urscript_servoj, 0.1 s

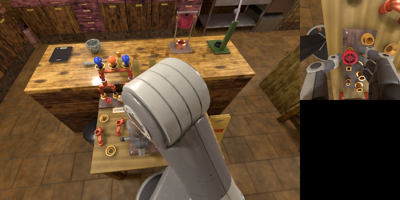R joints -80 33 -8 132 12 17 15, 179 368 109, 1 1 -100, 79 62 1, 43, tips 0 -34 176, 30 29 178, 0 32 178, -30 26 178. Torso joints 845. Base. Head 32 55. Camera 1 195 923, 48 30 -82, 53 -85 0
servoj([-1.3933, 0.5748, -0.1437, 2.3069, 0.2103, 0.3047, 0.2557])
rq_move(184)
set_thumb([0.000, -0.034, 0.176])
set_index([0.030, 0.029, 0.178])
set_middle([0.000, 0.032, 0.178])
set_ring([-0.030, 0.026, 0.178])
set_torso([0.845])
set_base([0.000, 0.000, 0.0000])
set_head([0.5629, 0.9650])

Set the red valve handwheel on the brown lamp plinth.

servoj([-1.3900, 0.5749, -0.1423, 2.3077, 0.2105, 0.3036, 0.2536])
rq_move(208)
set_thumb([0.000, -0.030, 0.175])
set_index([0.030, 0.029, 0.179])
set_middle([0.000, 0.026, 0.178])
set_base([0.000, 0.000, 0.0005])
set_head([0.5611, 0.9649])
